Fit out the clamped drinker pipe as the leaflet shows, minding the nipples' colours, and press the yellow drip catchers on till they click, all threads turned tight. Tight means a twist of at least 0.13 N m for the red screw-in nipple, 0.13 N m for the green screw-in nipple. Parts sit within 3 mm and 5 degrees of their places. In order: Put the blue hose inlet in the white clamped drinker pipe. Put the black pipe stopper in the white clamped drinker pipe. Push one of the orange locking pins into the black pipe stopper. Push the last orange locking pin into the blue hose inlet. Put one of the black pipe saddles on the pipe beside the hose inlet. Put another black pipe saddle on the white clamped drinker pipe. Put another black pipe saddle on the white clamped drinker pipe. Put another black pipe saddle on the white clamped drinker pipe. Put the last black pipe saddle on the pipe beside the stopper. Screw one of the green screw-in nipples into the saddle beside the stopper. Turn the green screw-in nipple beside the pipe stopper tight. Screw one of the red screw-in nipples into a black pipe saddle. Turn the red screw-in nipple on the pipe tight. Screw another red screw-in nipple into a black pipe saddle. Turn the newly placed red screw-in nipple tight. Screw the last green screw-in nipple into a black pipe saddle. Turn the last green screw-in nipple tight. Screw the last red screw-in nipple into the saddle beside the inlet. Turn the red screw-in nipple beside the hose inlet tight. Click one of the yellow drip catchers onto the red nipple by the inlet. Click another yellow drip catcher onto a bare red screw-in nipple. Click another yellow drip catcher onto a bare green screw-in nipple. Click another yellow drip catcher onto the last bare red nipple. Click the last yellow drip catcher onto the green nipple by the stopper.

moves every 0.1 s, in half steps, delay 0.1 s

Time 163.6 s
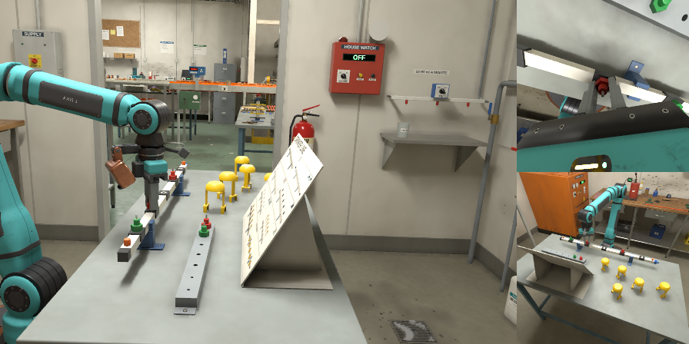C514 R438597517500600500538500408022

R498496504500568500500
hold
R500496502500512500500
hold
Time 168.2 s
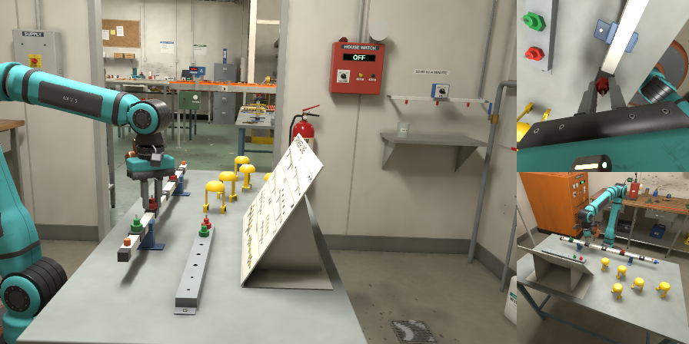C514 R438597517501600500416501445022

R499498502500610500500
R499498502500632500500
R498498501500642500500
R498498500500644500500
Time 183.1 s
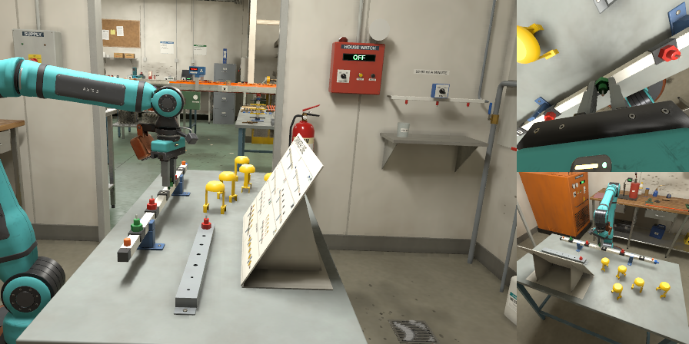C514 R440590550500600500478500402022

R482514524500480502500
hold
hold
hold
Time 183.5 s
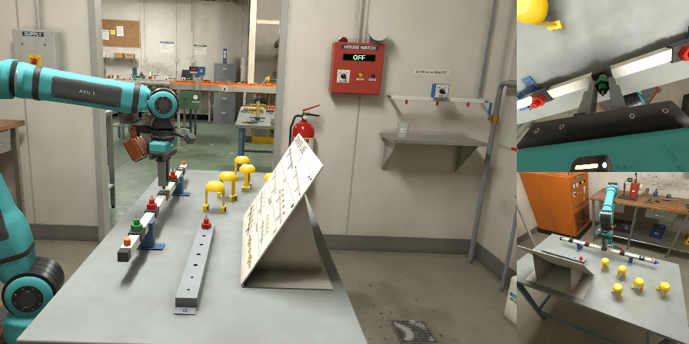C514 R437592555499600500491500400022

hold
R498504500
R498510500
R498516500
R498518500
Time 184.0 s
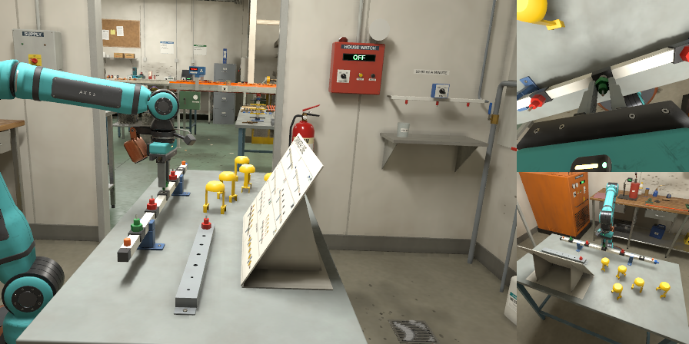C514 R437593555499600500491500400022

R498518500
R498516500500504500500
R498510500500528500500
R498504500502558498500
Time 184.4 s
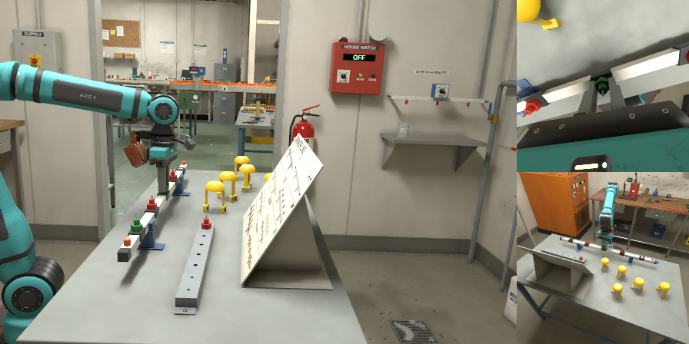C514 R437596554499600500488500401022

R498502500500596500500
R498502500500622500500
R498502501500638500500
R498502501502644499500
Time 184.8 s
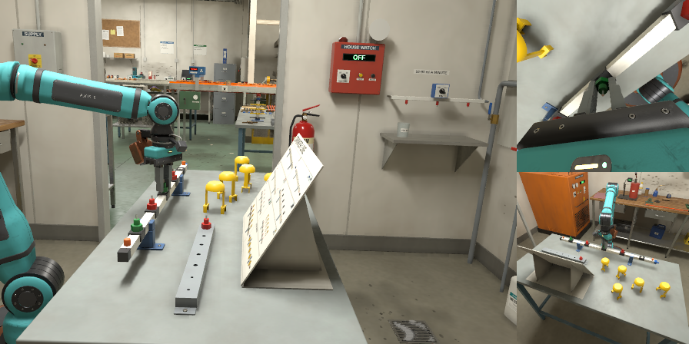C514 R437596555499600500434500425022

R497502500502648499500
R497502500500648500500
R497502501500648500500
R498502500500648500500
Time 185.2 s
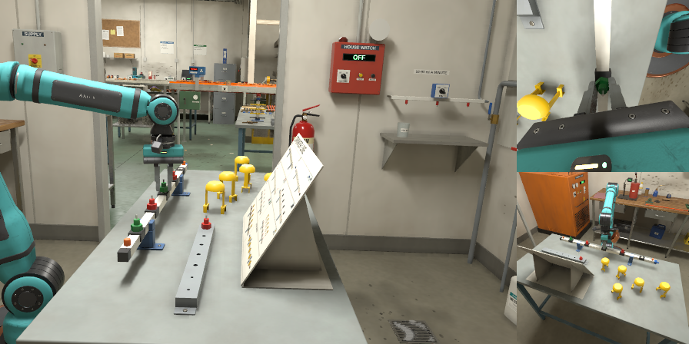C514 R437596555500600501400500496022

R496502500500648500500
R496502501500648500500
R496502501500648500500
R496502501500648500500
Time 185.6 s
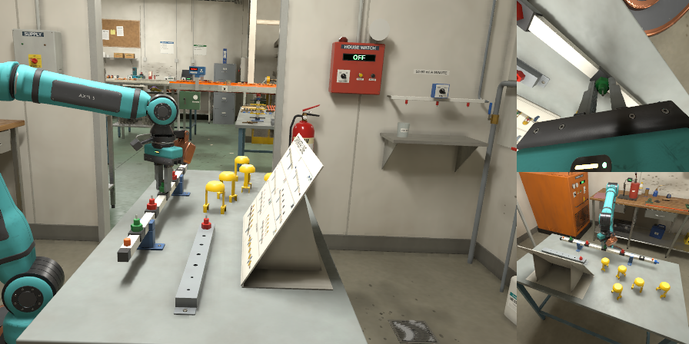C514 R437596555500600501429500571022

R497502500500648500500
R497502501500648500500
R497502501500648500500
R496502501500648500500
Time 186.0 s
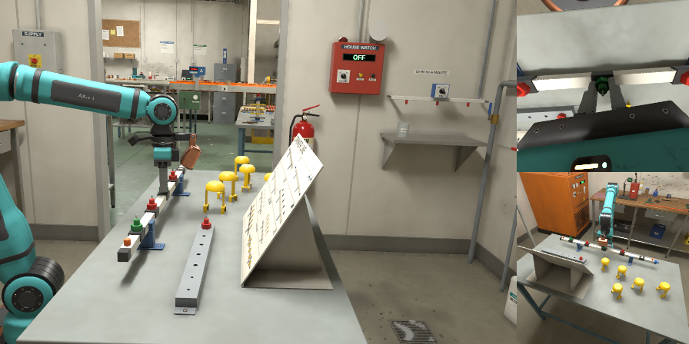C514 R437596554501600500514500599022

R496502502500648500500
R496502501500648500500
R496502502500648500500
R497502502500646500500
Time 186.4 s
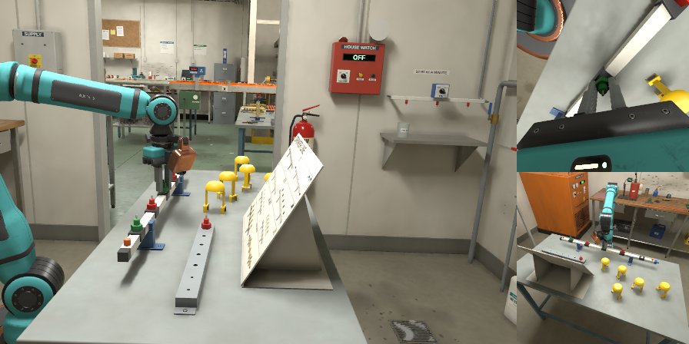C514 R437596554501600500582500558022

R497500503500646500500
R497500501500648500500
R497500501500648500500
R498500502500648500500
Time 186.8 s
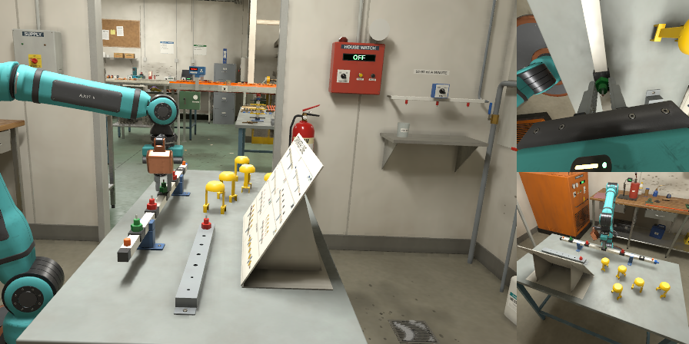C514 R437596554500600499598500480022

R498500502500646500500
R498500501500634500500
R498500501500616500500
R498500501501580502500
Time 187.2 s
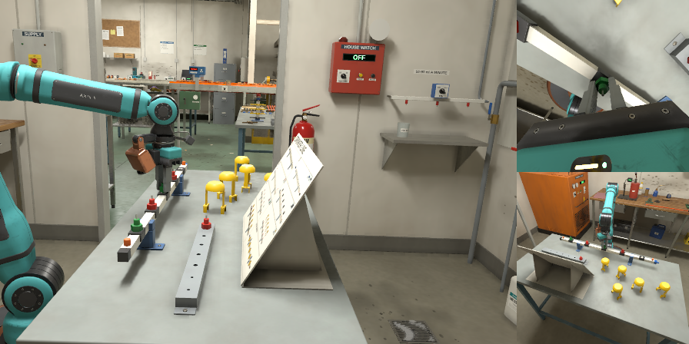C514 R437596554500600499565500424022

R499500502502546501500
hold
hold
hold
